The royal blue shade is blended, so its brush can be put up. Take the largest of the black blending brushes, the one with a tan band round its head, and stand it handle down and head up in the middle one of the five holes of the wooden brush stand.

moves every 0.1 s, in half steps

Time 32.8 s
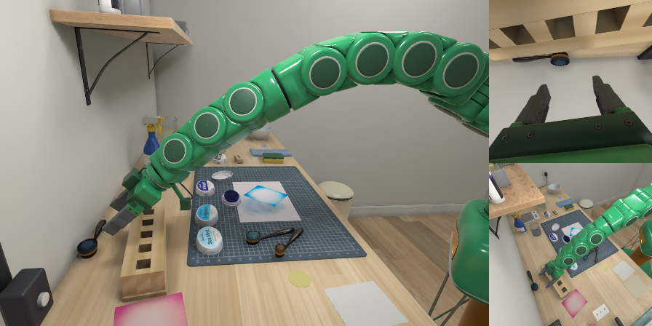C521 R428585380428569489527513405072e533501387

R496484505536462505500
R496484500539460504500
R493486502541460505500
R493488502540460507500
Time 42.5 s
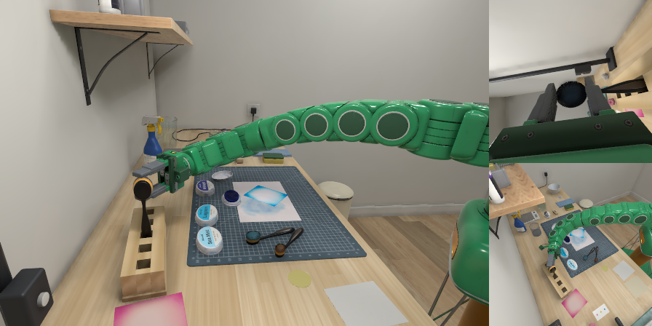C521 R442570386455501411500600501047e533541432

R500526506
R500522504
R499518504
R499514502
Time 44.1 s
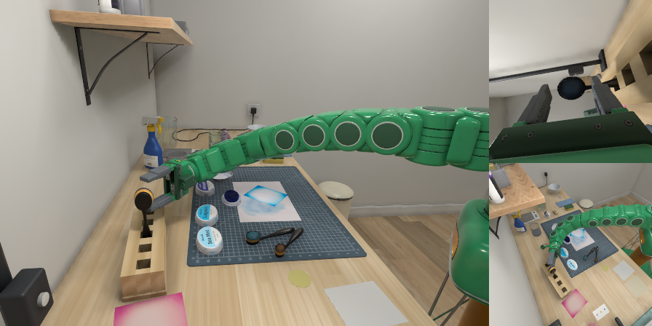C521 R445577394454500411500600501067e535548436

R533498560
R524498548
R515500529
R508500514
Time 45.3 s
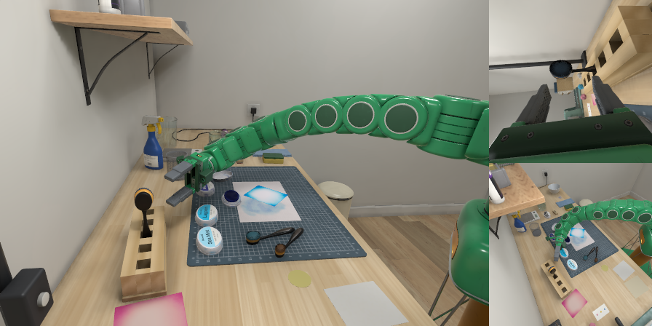C521 R455579402451519415494597525070e544534436

R516518485536504507500
R515520484536504507500
R515518484535504509500
R515520484535504509500
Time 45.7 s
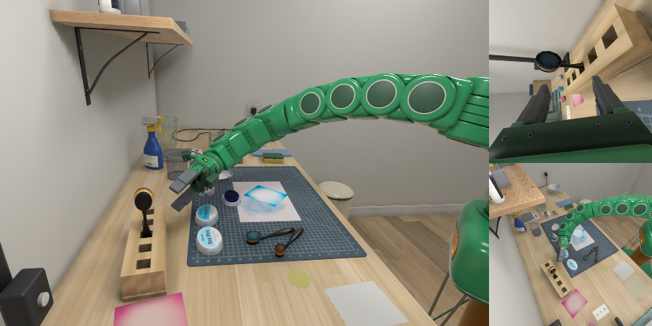C521 R459584399447537424489586550070e549524428

R512520485534504507500e522446487
R513522483534504507500e517442500
R511518487534504507500e515442506
R509520486536504507500e512448502
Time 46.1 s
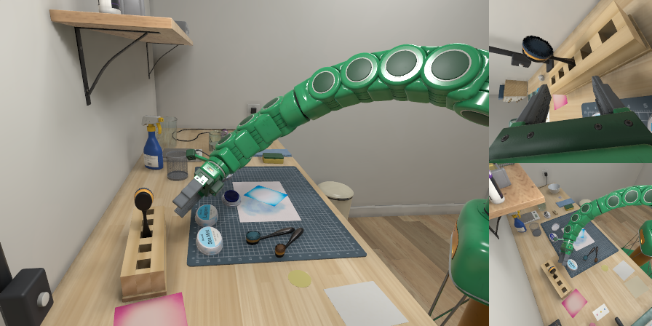C521 R462588395442551437485570570070e554513427

R510522485536502507500e508456495
R509520486536502507500e507462488
R509522488536504507500
R507524488534504507500
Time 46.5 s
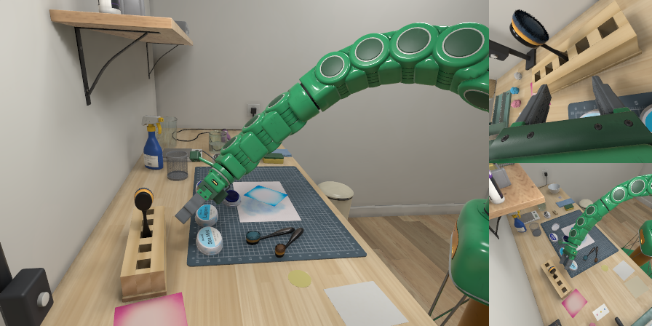C521 R464594392437562453483548586070e556506424

R502520488534504507500
R502522488536504507500
R500522489536504507500
R498522489536506507500
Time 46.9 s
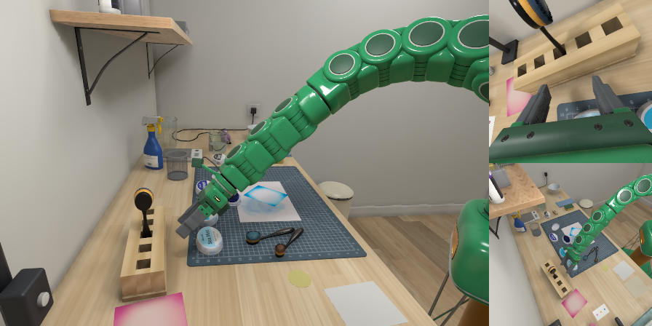C521 R464598390432567472483523596070e558506417

R497522492534506507500
R497522492532504506500
R489524485522504504500
R479530481
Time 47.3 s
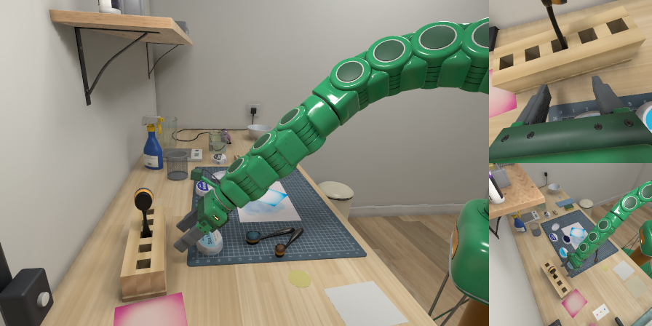C521 R463603387428569488485501599070e559510406

R475522486
R478510490
R477504493
R474500496
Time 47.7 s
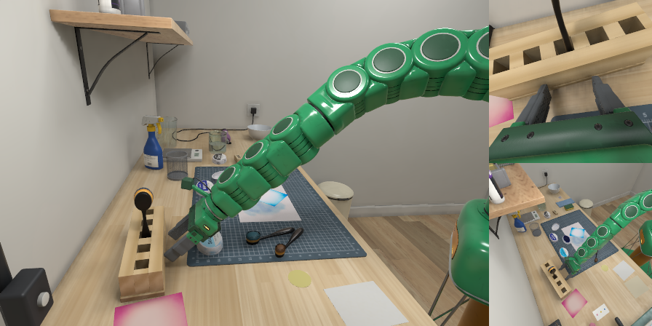C521 R458607385428569489485500599070e555513399

R472496496501500503500e487512467
R472498494e489514468
R475502493
R477500493
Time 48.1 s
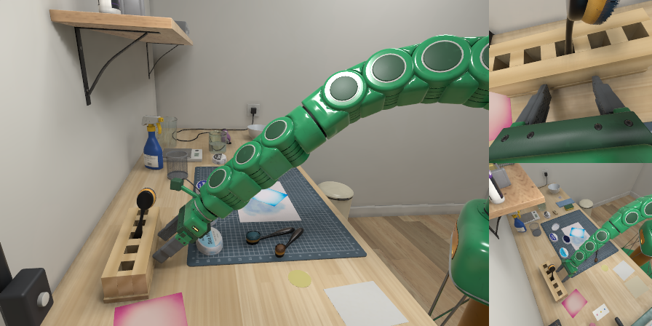C521 R452607383428569489485500599070e551515393

R479496494
R483496494
R489500496
R494502500e492500499
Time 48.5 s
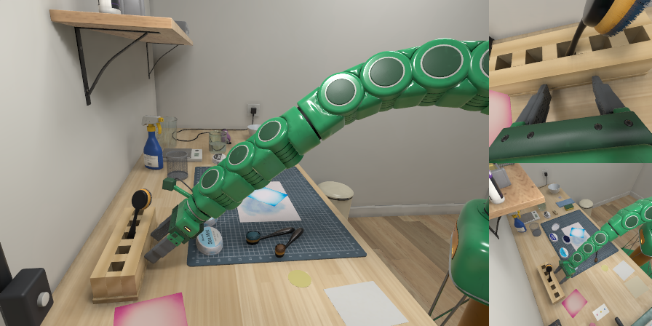C521 R448606382428568489485500599070e548516390

R496500499
R498500499
hold
hold
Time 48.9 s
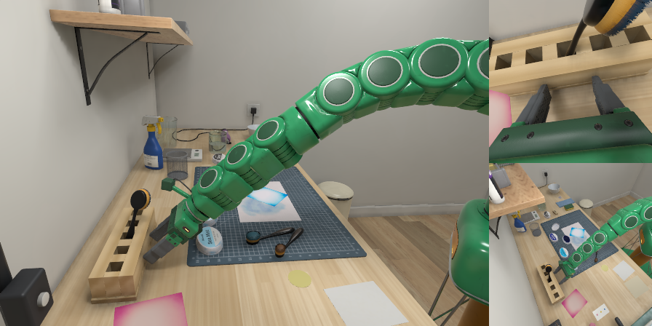C521 R448606382428568489485500599070e547515390

R518496503
R536492505
R548480508
R557470507
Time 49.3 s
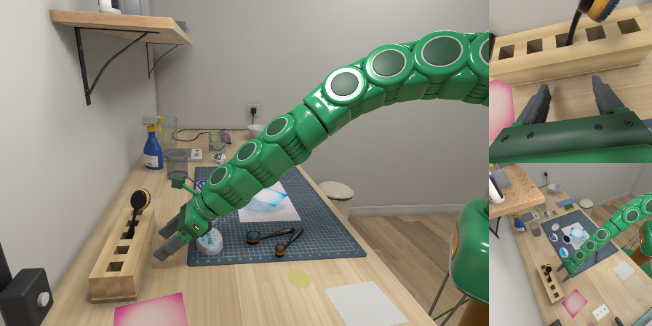C521 R455604384427568490486499599070e553512396

R560464506
R557458507
R544462508
R532474506
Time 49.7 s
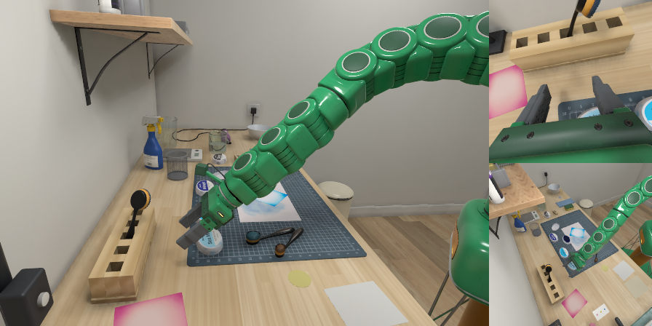C521 R467596385427568490486499599070e562505409

R519484505
hold
hold
hold
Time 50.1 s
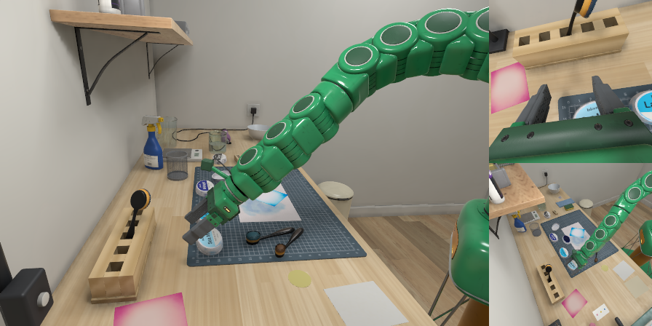C521 R469595385428568490485500599070e563502412

hold
hold
hold
hold
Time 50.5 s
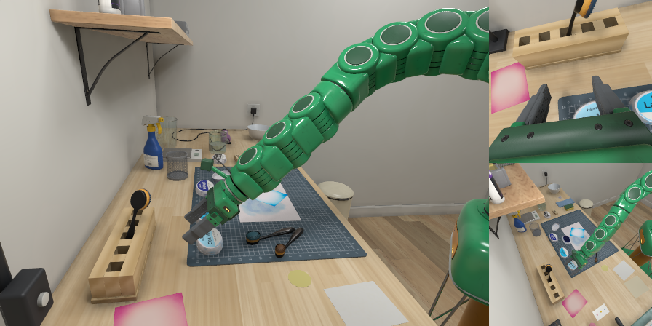C521 R469594385428568489485500599070e563502412

hold
hold
hold
hold
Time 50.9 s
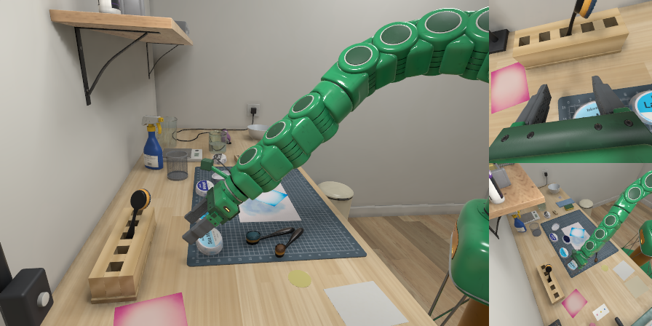C521 R469594385428568489485500599070e563502412

done
